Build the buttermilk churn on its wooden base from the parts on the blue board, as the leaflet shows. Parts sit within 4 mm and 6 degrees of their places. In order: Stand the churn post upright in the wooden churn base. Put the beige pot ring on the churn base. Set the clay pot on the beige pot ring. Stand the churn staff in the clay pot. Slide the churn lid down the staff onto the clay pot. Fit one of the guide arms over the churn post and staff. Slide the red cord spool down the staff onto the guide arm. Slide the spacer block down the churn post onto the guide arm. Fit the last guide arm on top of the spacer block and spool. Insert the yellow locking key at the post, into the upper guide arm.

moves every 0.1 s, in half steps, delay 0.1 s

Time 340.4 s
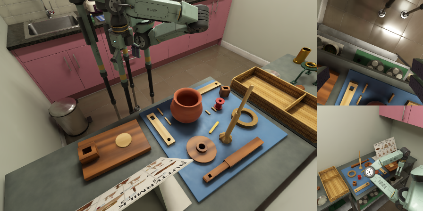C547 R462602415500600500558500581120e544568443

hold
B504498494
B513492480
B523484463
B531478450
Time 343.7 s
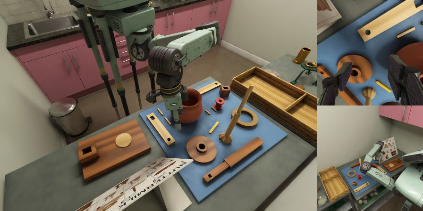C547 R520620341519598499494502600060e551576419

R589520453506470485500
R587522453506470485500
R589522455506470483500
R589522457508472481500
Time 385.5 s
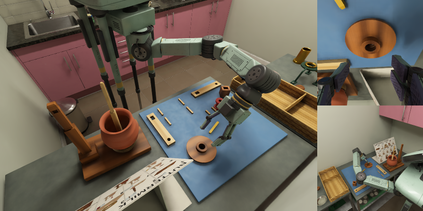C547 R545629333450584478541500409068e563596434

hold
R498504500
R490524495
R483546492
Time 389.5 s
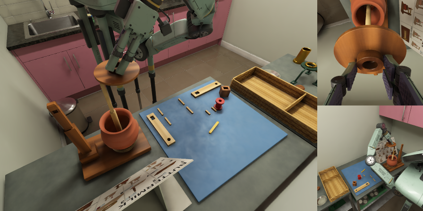C547 R470555342444581487523500403042e538560413

R456514495501514494500
R476508499
R494502499500502500500
R502500500
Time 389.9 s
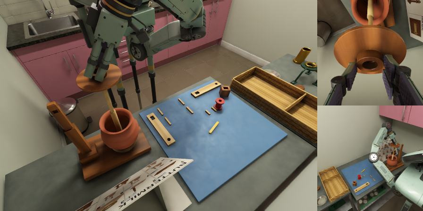C547 R459558341446584493512500401042e531560407

hold
R500502500
R500508500
R502516500
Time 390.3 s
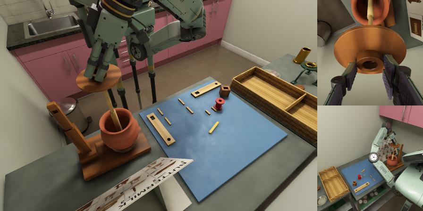C547 R459559341446584494512500401042e532560407

R502526500
R502536500
R502550500
R500562500
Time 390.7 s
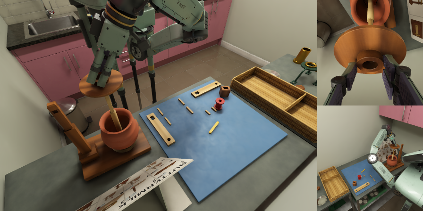C547 R460566341446584494512500401042e536564408

R500566500
R500566500
R500566500e522536500
R502566500e522538500
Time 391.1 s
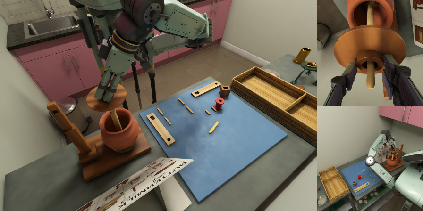C547 R459581341446584494512500401042e542572409

R502564500e520534502
R500564500e518530504
R500564500e516530504
R500560500e514530501
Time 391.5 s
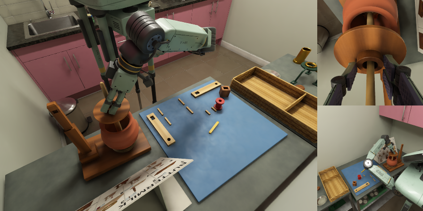C547 R459595341446584494512500401042e546579409

R500544500
R502532500
R502520500
R500516500
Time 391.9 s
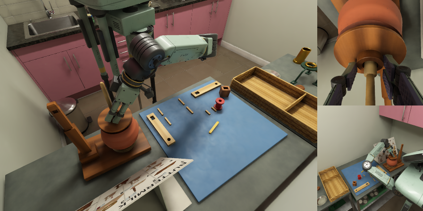C547 R459604341446584494512500401042e548583410

R500510500
hold
hold
R500500500500500498520
